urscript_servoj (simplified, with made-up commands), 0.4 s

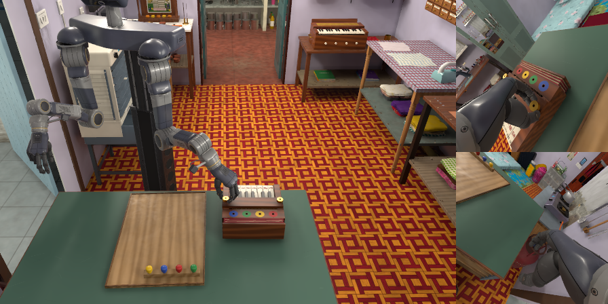R joints -34 10 32 113 12 -89 -26, 439 -118 998, 0 0 -100, 86 50 0, 64, tips 15 7 125, 24 86 125, 6 86 125, -10 40 66, -22 39 59. L joints 55 13 5 96 -18 -76 28, 267 601 941, 0 -1 -100, -2 -100 1, 18, tips 15 -31 124, 23 -65 125, 5 -62 125, -10 -43 56, -22 -42 51. Torso joints 709. Base. Camera 1244 1050 1890, -75 -34 -56, -41 91 0
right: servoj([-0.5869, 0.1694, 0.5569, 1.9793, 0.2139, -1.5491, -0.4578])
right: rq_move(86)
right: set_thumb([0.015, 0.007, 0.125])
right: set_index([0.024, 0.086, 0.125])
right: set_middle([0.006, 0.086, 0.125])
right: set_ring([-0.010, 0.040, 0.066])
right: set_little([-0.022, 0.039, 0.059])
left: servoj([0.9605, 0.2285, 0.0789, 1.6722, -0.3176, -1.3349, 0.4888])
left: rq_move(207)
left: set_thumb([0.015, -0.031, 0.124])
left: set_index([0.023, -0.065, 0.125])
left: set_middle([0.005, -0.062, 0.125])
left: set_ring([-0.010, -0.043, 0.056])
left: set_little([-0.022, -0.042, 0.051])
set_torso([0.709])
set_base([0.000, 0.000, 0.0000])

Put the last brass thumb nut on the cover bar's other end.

right: servoj([-0.5856, 0.1727, 0.5573, 1.9773, 0.2133, -1.5507, -0.4596])
right: rq_move(85)
right: set_thumb([0.015, 0.008, 0.125])
right: set_ring([-0.010, 0.040, 0.065])
right: set_little([-0.021, 0.039, 0.059])
left: servoj([1.3134, 0.2817, -0.0136, 1.6089, 0.3630, -1.3561, -0.5678])
left: rq_move(247)
left: set_thumb([0.017, -0.044, 0.120])
left: set_index([0.022, -0.056, 0.123])
left: set_middle([0.005, -0.057, 0.123])
left: set_ring([-0.010, -0.043, 0.055])
set_base([0.000, 0.000, -0.0004])
